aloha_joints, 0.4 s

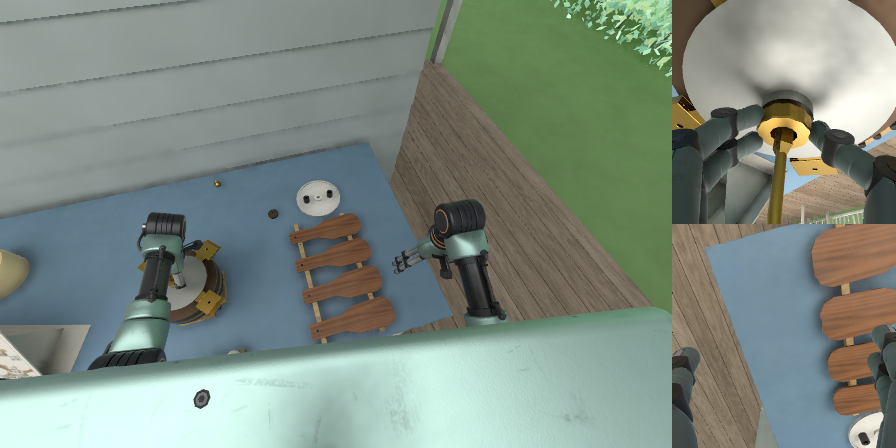R joints -9 10 119 10 -109 -85, 358 -271 246, 0 0 -100, 0 100 0, 126, tips 0 -75 146, 12 74 147, -12 74 147. L joints 8 16 80 -6 -97 31, 418 440 169, -17 37 -91, -83 -55 -7, 32, tips 0 26 144, 12 -22 146, -12 -24 146. Torso joints 932. Base. Camera 120 -8 917, 50 -5 -87, -10 -99 0
[0.138, 0.287, 1.397, -0.111, -1.695, 0.535, 0.26, 0.000, 0.026, 0.144, 0.012, -0.022, 0.146, -0.012, -0.024, 0.146, -0.161, 0.171, 2.076, 0.180, -1.908, -1.483, 1.00, 0.000, -0.075, 0.146, 0.012, 0.074, 0.147, -0.012, 0.074, 0.147, 0.932, 0.000, 0.000, 0.000]

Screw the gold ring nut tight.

[-0.140, 0.371, 1.683, -0.035, -1.374, -0.195, 0.14, 0.000, 0.001, 0.134, 0.012, -0.006, 0.140, -0.012, -0.004, 0.139, -0.159, 0.170, 2.074, 0.178, -1.908, -1.485, 1.00, 0.000, -0.075, 0.146, 0.012, 0.074, 0.147, -0.012, 0.074, 0.147, 0.932, 0.000, 0.000, 0.000]
